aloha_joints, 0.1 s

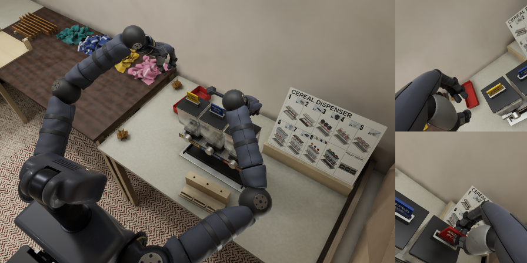R joints 90 26 -64 75 54 -88 44, 691 -152 450, 4 0 -100, 100 -5 4, 0, tips 15 41 124, 24 56 125, 7 56 125, -10 42 56, -22 42 51. L joints 112 28 -74 70 76 -92 38, 645 157 580, 0 -1 -100, -100 5 0, 20, tips 15 -29 124, 24 -64 125, 6 -65 125, -10 -41 66, -21 -39 60. Torso joints 738. Base. Camera -22 -472 1337, 50 38 -78, 56 -83 -5
[1.950, 0.487, -1.296, 1.218, 1.328, -1.597, 0.656, 0.21, 0.015, -0.029, 0.124, 0.024, -0.064, 0.125, 0.006, -0.065, 0.125, -0.010, -0.041, 0.066, -0.021, -0.039, 0.060, 1.577, 0.460, -1.112, 1.313, 0.946, -1.540, 0.765, 0.00, 0.015, 0.041, 0.124, 0.024, 0.056, 0.125, 0.007, 0.056, 0.125, -0.010, 0.042, 0.056, -0.022, 0.042, 0.051, 0.738, 0.000, 0.000, 0.000]

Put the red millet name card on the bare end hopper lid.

[1.950, 0.486, -1.296, 1.218, 1.328, -1.597, 0.656, 0.21, 0.015, -0.029, 0.124, 0.024, -0.064, 0.125, 0.006, -0.065, 0.125, -0.010, -0.041, 0.065, -0.021, -0.039, 0.060, 1.573, 0.462, -1.108, 1.313, 0.950, -1.535, 0.766, 0.00, 0.017, 0.057, 0.118, 0.022, 0.048, 0.122, 0.006, 0.050, 0.121, -0.010, 0.042, 0.057, -0.021, 0.042, 0.051, 0.738, 0.000, 0.000, 0.000]
